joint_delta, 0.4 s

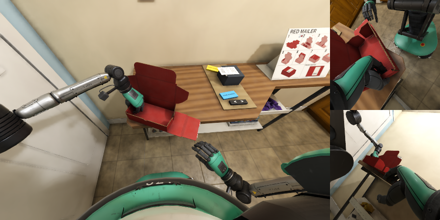R joints 38 66 -123 103 -113 -81 150, 243 -180 773, 69 52 -51, 40 31 86, 52, tips 15 14 124, 21 80 125, 4 81 125, -12 81 122, -28 83 109. L joints 68 37 -75 87 -95 80 111, 471 125 847, 13 30 -94, 39 86 33, 5, tips 15 -37 124, 20 -57 125, 4 -58 124, -12 -57 120, -28 -57 109. Torso joints 283. Base. Head -6 49. Camera 113 -8 1328, 58 -6 -81, -10 -100 1

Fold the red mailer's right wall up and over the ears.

R553501522503528559532501t500500500i500500500m500500500r500500500l500500500 L502500498503494499505495t504471487i500518492m500504498r500502499l500499500 T499 B500500500
